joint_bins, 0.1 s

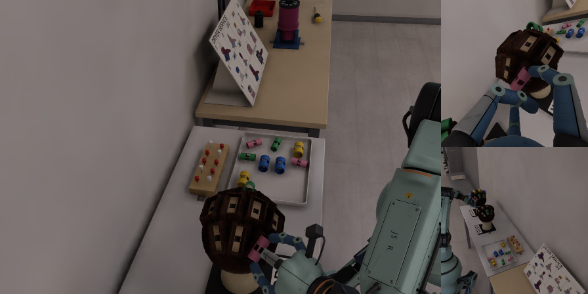R joints -28 27 89 -69 96 -80, 500 16 220, 15 -94 -31, -56 18 -81, 51, tips 0 29 102, 31 18 147, -32 18 147. Torso joints 152. Base. Camera 738 389 867, -31 -69 -65, -89 46 -5

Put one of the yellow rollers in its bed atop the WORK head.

128 128 127 128 128 128 65 128 128 128 128 128 128 128 128 128 128 128 128 128
